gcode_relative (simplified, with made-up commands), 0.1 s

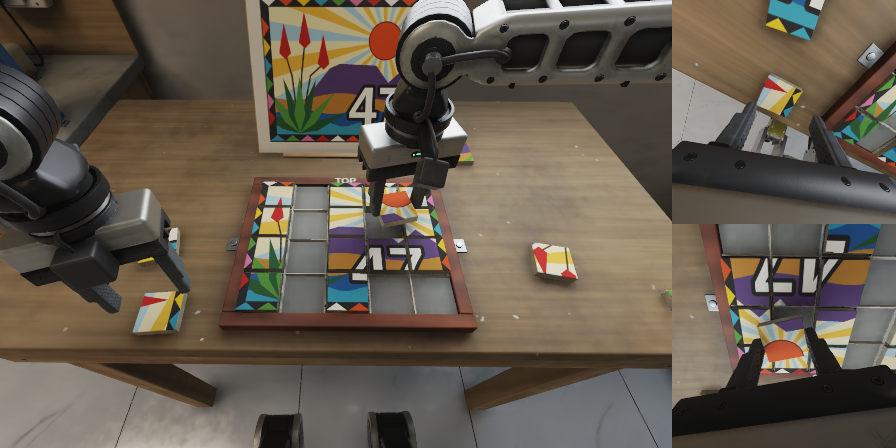R 397 -92 63, 0 0 -100, -21 98 0, 51. L 267 213 64, -10 -4 -99, 30 -96 0, 66. Base. Head -1 53. Camera 114 -1 387, 61 -1 -80, -2 -100 0

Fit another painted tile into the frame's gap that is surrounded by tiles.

T1 G91 G1 X-0.9 Y3.3 Z-2.9 A-0.1 B0.0 C-3.4 S46.2
T2 G91 G1 X-0.7 Y1.9 Z-3.8 A-0.2 B0.0 C-3.8 S66.3
